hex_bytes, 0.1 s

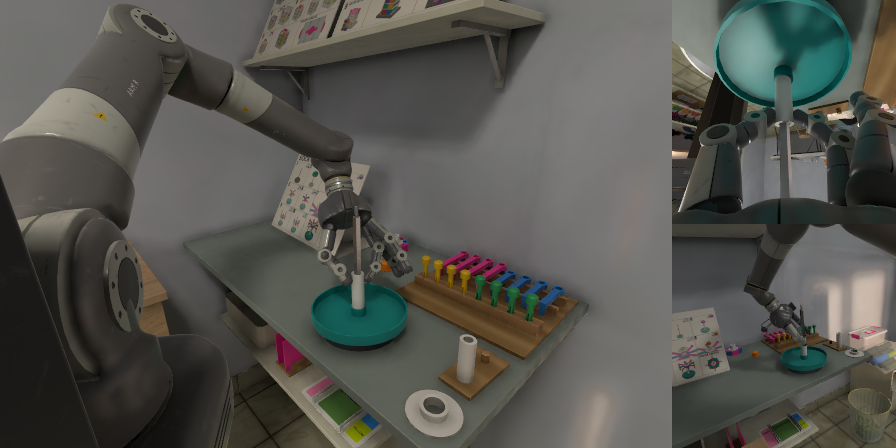R 29 327 630, 15 82 -55, 98 -6 18, 19, tips 0 -22 175, 30 95 177, 0 20 177, -30 94 176. Base. Camera 444, -1 33 94, 100 4 0

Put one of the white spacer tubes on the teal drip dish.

800800800800800800F90800800800800800800800800800800800800800800800
